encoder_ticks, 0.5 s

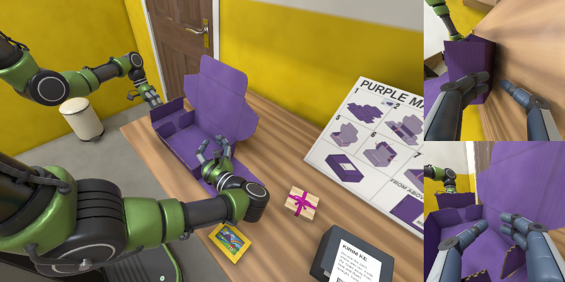R joints 15 7 60 77 -109 -31, 519 -94 911, 54 84 0, 84 -54 10, 19, tips 0 -19 145, 12 18 147, -12 17 146. L joints 24 9 76 24 -95 -115, 488 225 869, 0 -92 -40, 0 40 -92, 19, tips 0 19 145, 12 -18 147, -12 -18 147. Torso joints 716. Base. Camera 247 -448 1371, 42 56 -71, 78 -63 -3
2221,2122,2735,2927,811,1693,19,0,-19,145,12,18,147,-12,17,146,2327,2152,2913,2323,962,745,19,0,19,145,12,-18,147,-12,-18,147,716,0,0,2048

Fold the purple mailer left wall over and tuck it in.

2227,2138,2700,2920,809,1675,0,0,-6,141,12,6,143,-12,7,143,2326,2154,2911,2323,962,745,19,0,19,145,12,-18,147,-12,-18,147,716,0,0,2048
